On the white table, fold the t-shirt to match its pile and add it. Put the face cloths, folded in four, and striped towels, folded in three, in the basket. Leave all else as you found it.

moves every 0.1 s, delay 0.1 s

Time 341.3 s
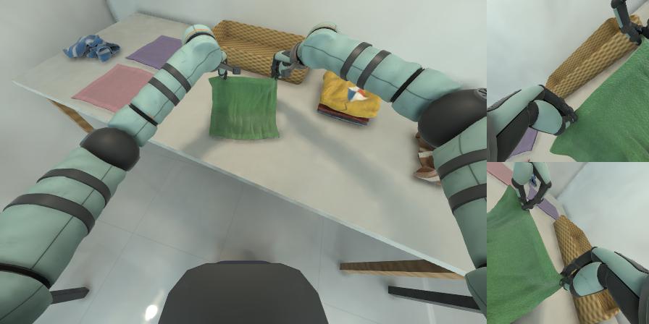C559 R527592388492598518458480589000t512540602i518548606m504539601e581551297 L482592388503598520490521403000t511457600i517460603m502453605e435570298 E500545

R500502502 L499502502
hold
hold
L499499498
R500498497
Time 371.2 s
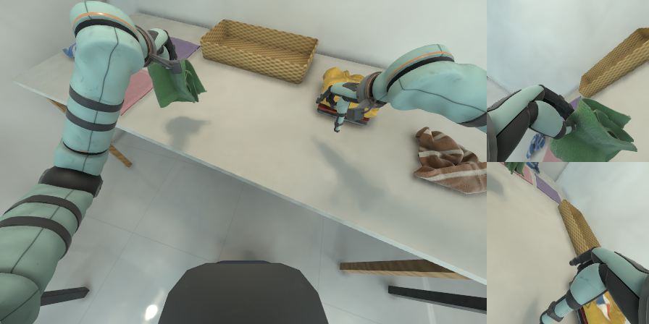C559 R554584337497600508471492595060t512490603i513589604m505536563e621544266 L454564360500592539499539408004t509466603i518452605m504448606e411583287 E500545

L499499499 B510514487
B518522479
B524530472
B529537466
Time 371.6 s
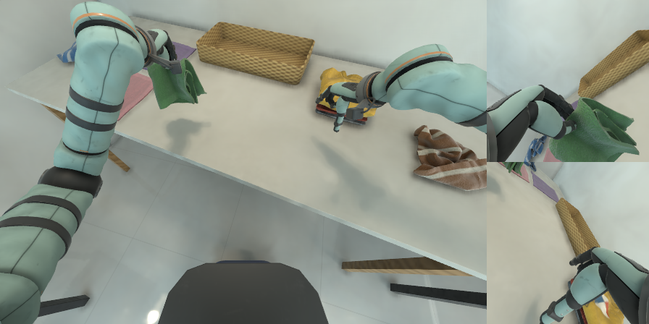C559 R553584337497600508471491595060t512490603i513589604m505536563e620544267 L454564360500592540499540408004t509466603i518452605m504448606e410583288 E500545

B534543460
B538547456
B540549453
B541550453
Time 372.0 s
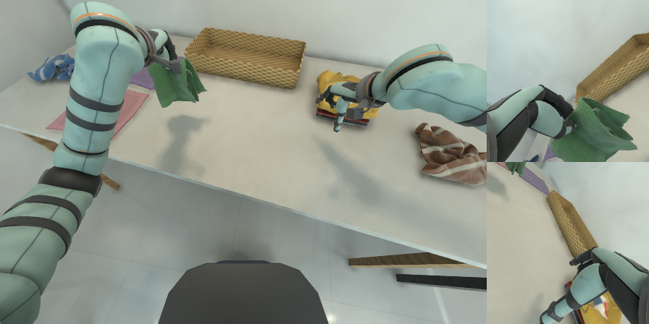C559 R554584337497600508471492595060t512490603i513589604m505536563e620544266 L454564360500592539499539408004t510466603i518451605m504448606e410583291 E500545

B541550453
B539549454
B537546457
B533541462
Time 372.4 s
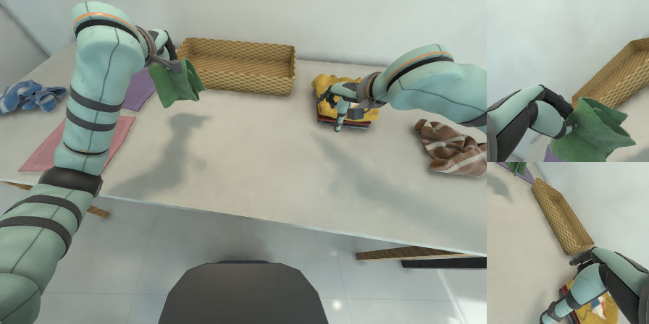C559 R554584337498600508471492595060t512490603i513589604m505536563e620544265 L454564360500592539499539408004t510466603i518451605m504448606e411583289 E500545

B528535467
B522528473
B516520480
B510512489
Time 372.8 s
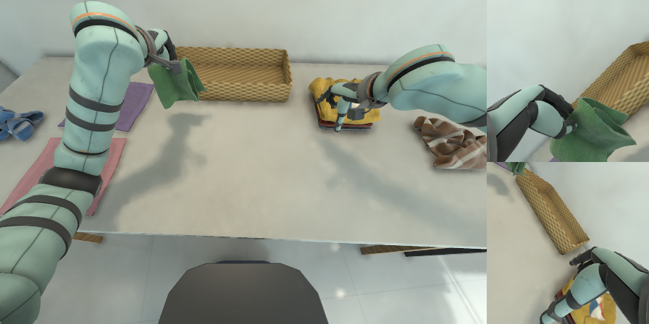C559 R554584336498600508471492595060t512490603i513589604m505536563e622544264 L454565359501592539499539408004t511466603i518451605m504448606e412583287 E500545

hold
hold
hold
hold
